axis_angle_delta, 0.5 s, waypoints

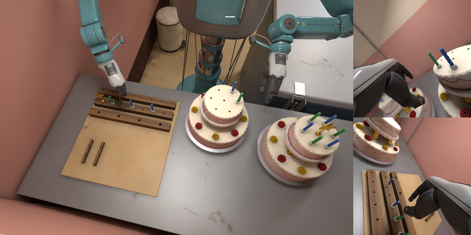R 537 -309 153, 0 1 -100, 79 61 0, 8, tips 15 30 124, 15 63 126, 7 43 74. L 494 209 235, 47 -3 -88, -88 -14 -46, 38, tips 15 -11 124, 15 -83 126, 6 -44 74. Base. Camera 948 3 842, -44 -10 -89, -22 98 0

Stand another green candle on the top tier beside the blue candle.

right position: 0.3 -2.6 -1.8; rotation: -0.22 0.19 -0.96 1.4; gripper: 0.7; thumb: 0.0 0.0 0.0; index: 0.0 0.0 0.0; middle: 0.0 0.0 0.0
left position: 0.0 0.0 0.0; gripper: 3.8; thumb: 0.0 0.0 0.0; index: 0.0 0.0 0.0; middle: 0.0 0.0 -0.1
base: 0.0 0.0 0.0
